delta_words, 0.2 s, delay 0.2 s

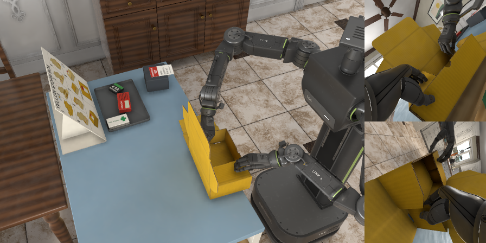R 75 1179 949, -40 90 -15, 29 -4 -96, 0, tips 10 34 104, 17 44 105, 5 43 105, -10 43 102, -26 43 93. L 229 1149 791, -44 90 3, 90 44 -6, 40, tips 13 -21 106, 17 -71 107, 3 -76 105, -10 -80 102, -23 -80 90. Base. Camera 2046, -1 74 67, 100 1 0

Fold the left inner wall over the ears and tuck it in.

R left 1 down 5 tipright 1t505530483i499483491m499490495r500497499l503497499 L left 2 down 4 near 5 tipnear 3 cw 5 tipright 1 close 32t501488495i500518496m500520499r500519500l500517502 B500500500
